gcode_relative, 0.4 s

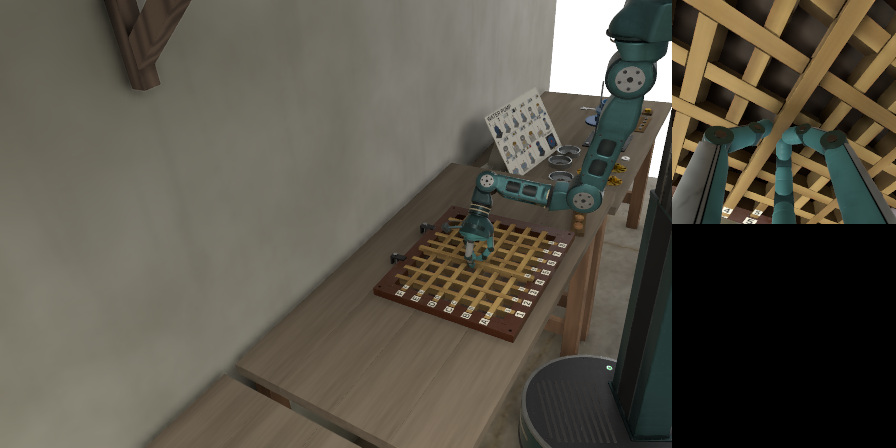R 429 -50 37, 2 0 -100, -49 -87 -1, 7, tips 0 -23 152, 6 3 147, -5 3 148. Base. Camera 584 1371 1072, 16 -84 -52, -99 -11 -12

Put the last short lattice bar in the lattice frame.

G91 G1 X-3.0 Y1.8 Z-1.4 A0.0 B0.0 C0.0 S26.9
